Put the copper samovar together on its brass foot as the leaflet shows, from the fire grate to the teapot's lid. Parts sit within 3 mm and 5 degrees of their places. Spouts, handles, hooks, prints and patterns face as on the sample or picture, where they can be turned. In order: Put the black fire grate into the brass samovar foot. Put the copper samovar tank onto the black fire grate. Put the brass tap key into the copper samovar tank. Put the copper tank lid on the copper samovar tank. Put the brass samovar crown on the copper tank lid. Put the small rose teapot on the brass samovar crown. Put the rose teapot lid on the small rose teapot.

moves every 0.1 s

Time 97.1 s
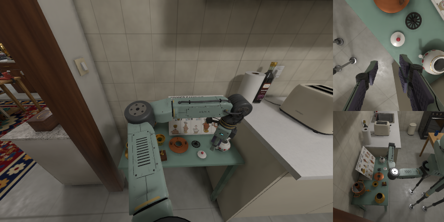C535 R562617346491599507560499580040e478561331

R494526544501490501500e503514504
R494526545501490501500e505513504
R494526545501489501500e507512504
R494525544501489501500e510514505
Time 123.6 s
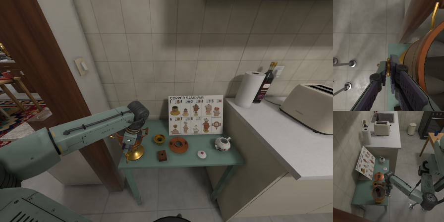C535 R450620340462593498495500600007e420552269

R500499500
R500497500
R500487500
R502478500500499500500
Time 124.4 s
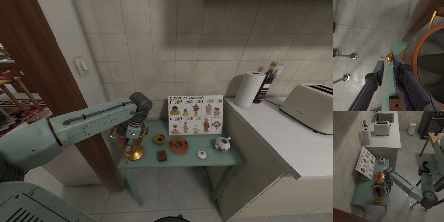C535 R456611340465594494479499598021e423548272

R525506497502481498540e506498516
R526507497502481497539e506500516
R525507497502481497500
R525506497502482497500
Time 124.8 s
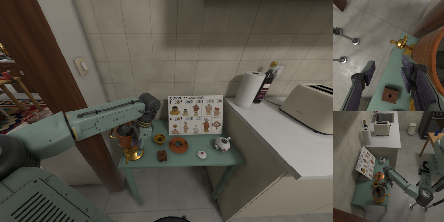C535 R467614338471595488452497588055e425548278

R525506497502482497500
R525506497501481498500
R525506498501481497500e506498512
R524506500502481497500e506497510
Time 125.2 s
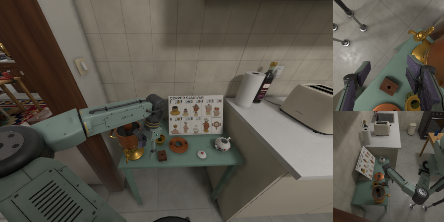C535 R478617337478596483430497571068e428548284

R523506501502481497500
R522506502502482498500
R522506503502482498500e500515512
R522506505502481497500e499519513
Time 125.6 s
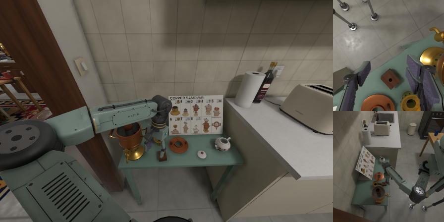C535 R488619338486597481413497549068e429550289

R520506507502481497500
R519506508502481498500
R519506509503481499500
R518506510503482500500
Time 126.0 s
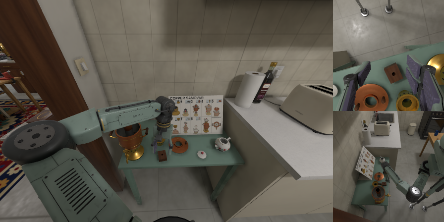C535 R497622341495598482402499521068e431553294

R517506512503482500500
R517506514503481500500e507506513
R516506515503481501500e506514515
R515506516503481501500
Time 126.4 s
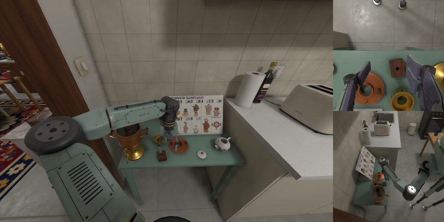C535 R504625347498599485400497493068e434556300

R514506518503481501500
R513506519503482501500
R512506520503482501500
R512506521504481501500
